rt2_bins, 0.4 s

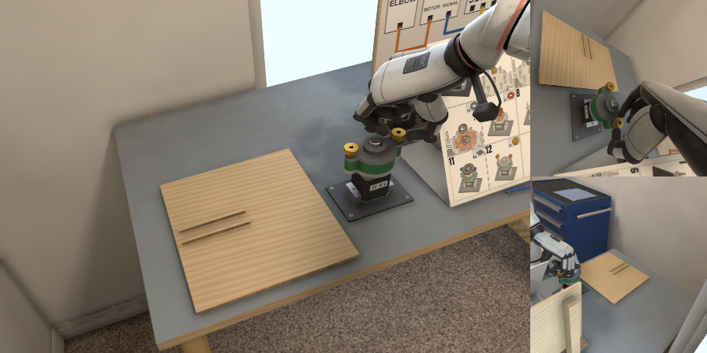R 553 -204 124, 15 -23 -96, 82 57 0, 14, tips 24 42 154, 25 92 157, 9 62 105, -14 57 94, -31 56 84. Camera 107 315 635, 65 -35 -67, -53 -85 -7

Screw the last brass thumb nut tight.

0 127 127 128 129 128 98 255 131 146 120 131 111 119 128 128 124 128 128 125 128 129 125
